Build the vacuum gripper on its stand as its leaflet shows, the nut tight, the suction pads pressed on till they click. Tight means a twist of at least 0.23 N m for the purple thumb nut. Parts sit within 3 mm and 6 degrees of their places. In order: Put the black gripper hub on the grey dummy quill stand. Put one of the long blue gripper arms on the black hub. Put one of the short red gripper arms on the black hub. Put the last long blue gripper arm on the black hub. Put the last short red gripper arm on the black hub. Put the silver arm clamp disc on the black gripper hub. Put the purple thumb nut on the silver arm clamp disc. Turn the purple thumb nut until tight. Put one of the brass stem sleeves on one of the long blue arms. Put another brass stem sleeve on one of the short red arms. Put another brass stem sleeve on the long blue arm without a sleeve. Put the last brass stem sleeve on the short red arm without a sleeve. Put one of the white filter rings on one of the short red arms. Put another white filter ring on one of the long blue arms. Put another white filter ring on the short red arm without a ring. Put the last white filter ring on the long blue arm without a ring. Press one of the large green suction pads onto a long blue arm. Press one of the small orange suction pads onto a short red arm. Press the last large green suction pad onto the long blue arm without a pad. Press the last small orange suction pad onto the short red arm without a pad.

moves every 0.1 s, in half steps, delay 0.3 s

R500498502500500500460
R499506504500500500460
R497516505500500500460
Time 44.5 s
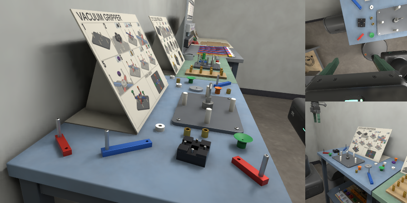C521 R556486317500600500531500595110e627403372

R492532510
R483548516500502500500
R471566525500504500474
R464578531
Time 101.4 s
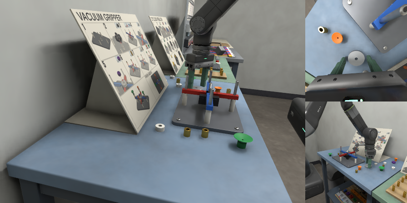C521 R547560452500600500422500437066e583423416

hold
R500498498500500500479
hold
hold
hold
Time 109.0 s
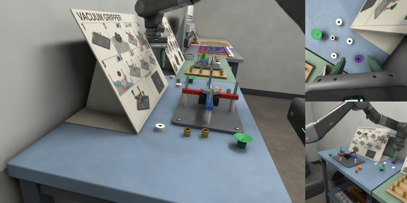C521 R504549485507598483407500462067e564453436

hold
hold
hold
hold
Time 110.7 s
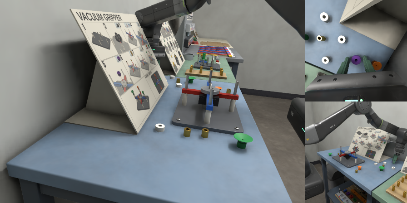C521 R503560485505598483404500472042e561459439

R502498498500500500479
hold
hold
hold
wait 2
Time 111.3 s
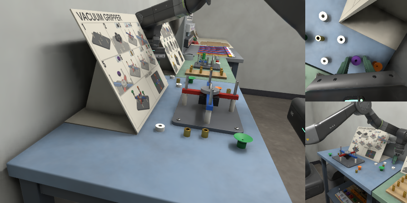C521 R503560485505598483404500472042e561459439

R502492500
R502482500
R512470491500490500500
R532460479498474500500
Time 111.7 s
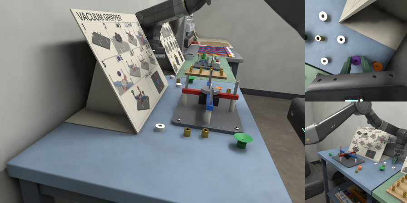C521 R503560485505598483404500472029e561459439

R554456465498460498500
R568458454498452498500
R573462441498452498500
R570466429498458498500
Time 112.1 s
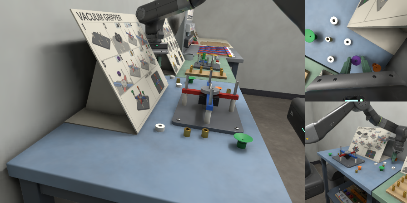C521 R509553482508598483410500456029e565451436

R564468420500464498500
R557470416502470500500
R549472409502474502500
R545474406502478502500
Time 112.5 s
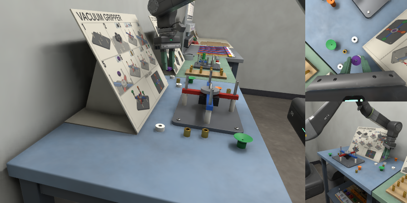C521 R523545468513598486428499430029e573435426

R540474405500480500500
R538476403500482500500
R536478402500484500500
R533478400500484500500
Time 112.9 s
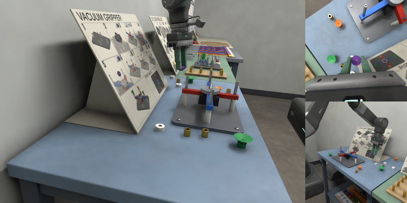C521 R533540448514598490442500419029e582423413

R531478401500484500500
R529480401498484500500
R526482406498484500500
R522484415498486500500
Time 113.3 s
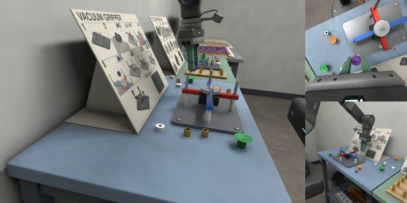C521 R539536430515599492451501413029e589416403

R520486426500488500500
R517490437500488498500
R513498450498490498500
R511508465498494500500
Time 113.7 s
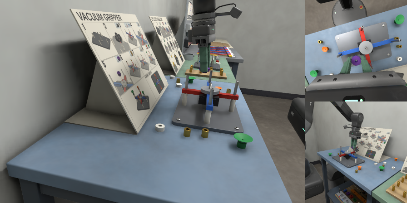C521 R544532409516599494462500408029e599410392

R507514478
R504514491
R502508500
R500502502
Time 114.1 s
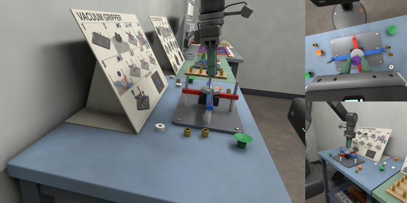C521 R546534400516599494467500406029e600410388

R502500500
hold
hold
hold
hold
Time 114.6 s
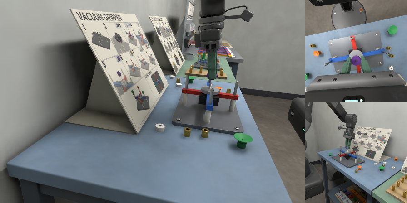C521 R546535400516598494466500406029e599410388

R500498502
hold
R502500502
R502500502
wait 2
R502506500
R504512499
R504514499
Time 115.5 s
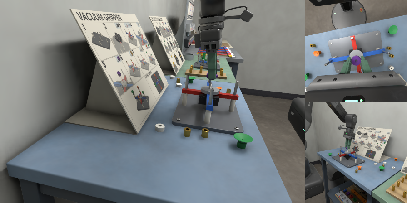C521 R546535400516598494466500406029e599410388

R502512500
R502514500
R502516500
R502514502
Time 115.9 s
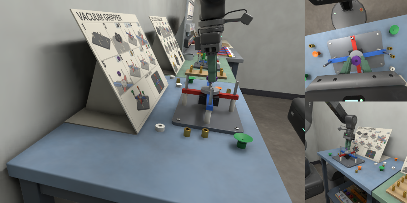C521 R546538400516599494466500406029e597411388

R502510502
hold
hold
R502502502500500500515
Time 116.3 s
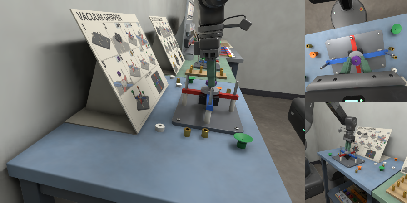C521 R546541400516599494466500406029e595412388

R502502502500500500510
hold
hold
hold
hold
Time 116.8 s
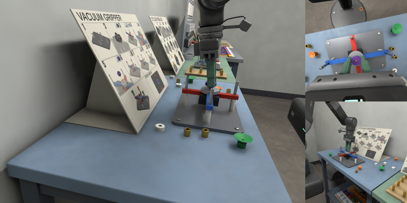C521 R546541400516599494466500406029e595412388

R500498500501494504500
R498498500505484513500
R498500500507478521500
R498498500505478523500
R500498500504482520500
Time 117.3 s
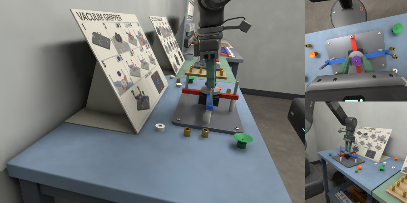C521 R546541400514599495469500405039e596412388

hold
hold
hold
R500500502500500500480
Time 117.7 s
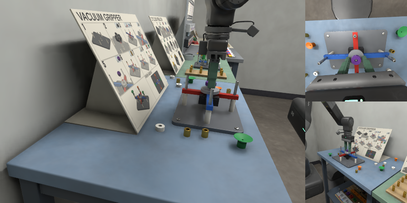C521 R545541400501600500483500402039e600410387

hold
hold
hold
hold
hold
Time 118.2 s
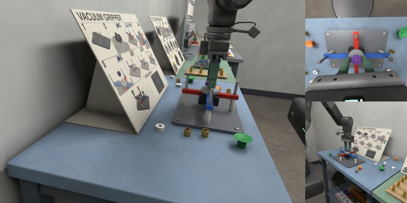C521 R545541401500600500484500401039e601409387

R502500500500524500500
R502500500500570500500
R502500500500602500500
R502500502500612500500
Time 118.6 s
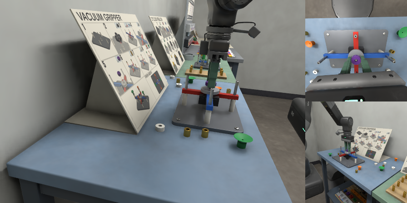C521 R545541400500600500482500402028e601409387

R502500502500614500500
R502500500500614500500
R500500500500614500500
R500500500500612500500
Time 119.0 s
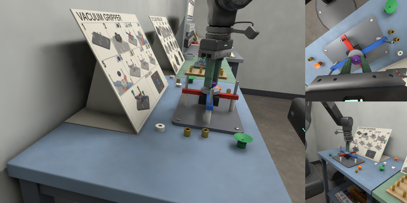C521 R545541401500600500421500439028e600410387

R500500500500612500500
R500500500500614500500
R500500500500614502500
R500500500500614502500
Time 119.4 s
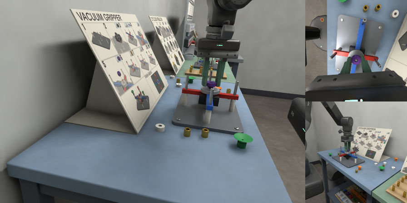C521 R545541401500600500402500517028e600410387

R500500500500614500500
R500500502500614500500
R500502502500614500500
R500502500500614500500
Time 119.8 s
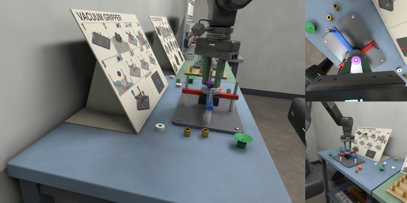C521 R545541400500600500447500585028e600410387

R500502500500614500500
R500502500500614500500
R500502502500614500500
R500502502500612500500
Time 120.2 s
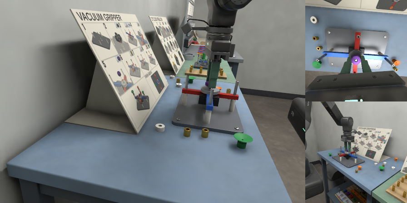C521 R545541400500600500528500596028e600410387

R500502502500612500500
R500502502500614500500
R500502502500614500500
R500502502500614500500
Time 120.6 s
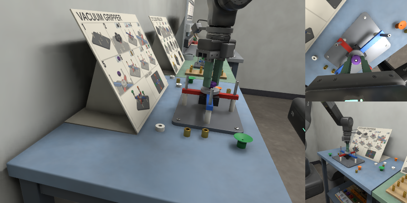C521 R545541400500600500590500544028e600410387

R500502502500614500500
R500502502500614500500
R500502502500614500500
R502502502500614500500
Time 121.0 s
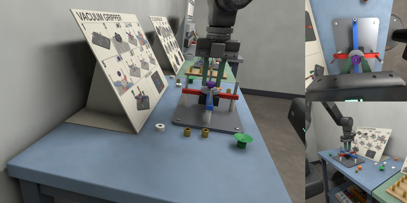C521 R545541400500600500596500472028e600410387

R502502502500588500500
R502502502500544500500
hold
hold
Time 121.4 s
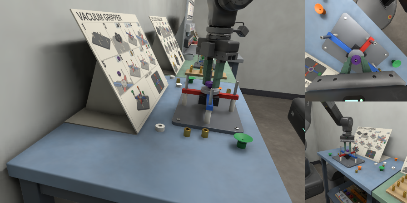C521 R545542400500600500535500406028e600410387

R502502502500498500514
R502502502500498500511
hold
hold
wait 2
